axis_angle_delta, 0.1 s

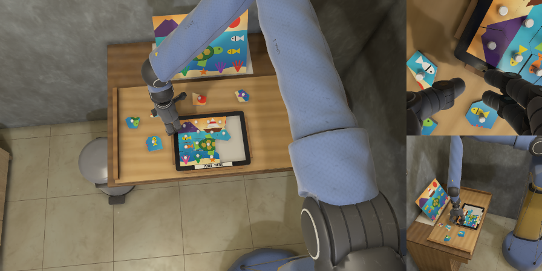R 381 -750 78, 0 1 -100, -38 93 1, 23, tips 0 -23 177, 15 22 179, -15 22 178. Base. Camera 322 -210 1348, -5 -35 -94, -99 14 0

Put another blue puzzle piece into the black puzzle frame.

position: 6.0 -1.7 0.0; rotation: -0.99 -0.10 -0.13 0.4; gripper: 2.3; thumb: 0.0 0.0 0.0; index: 0.0 0.0 0.0; middle: 0.0 0.0 0.0
base: 0.0 0.0 0.0
